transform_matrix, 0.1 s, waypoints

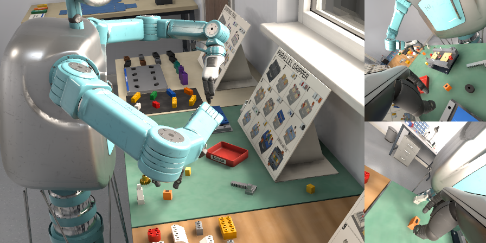R 289 -204 50, -5 2 -100, -94 33 5, 20, tips 15 22 125, 15 72 125, 6 44 74. L 489 160 133, 0 0 -100, 35 94 0, 10, tips 15 -29 124, 15 -65 125, 7 -44 74. Base. Camera 199 -1359 773, 11 90 -42, 99 -15 -6
right matrix: -0.330 -0.943 -0.048 0.289 -0.944 0.329 0.020 -0.204 -0.003 0.052 -0.999 0.050; gripper: 0.020; thumb: 0.015 0.022 0.125; index: 0.015 0.072 0.125; middle: 0.006 0.044 0.074
left matrix: -0.938 0.347 -0.002 0.489 0.347 0.938 0.003 0.160 0.003 0.002 -1.000 0.133; gripper: 0.010; thumb: 0.015 -0.029 0.124; index: 0.015 -0.065 0.125; middle: 0.007 -0.044 0.074
base: 0.000 0.000 0.000

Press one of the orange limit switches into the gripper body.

right matrix: -0.333 -0.942 -0.048 0.289 -0.943 0.333 0.020 -0.205 -0.003 0.052 -0.999 0.050; middle: 0.006 0.044 0.073
left matrix: -0.937 0.348 0.000 0.489 0.348 0.937 0.004 0.160 0.001 0.004 -1.000 0.133; gripper: 0.011; thumb: 0.015 -0.029 0.125; index: 0.015 -0.065 0.126; middle: 0.007 -0.044 0.073
base: -0.001 0.000 0.000
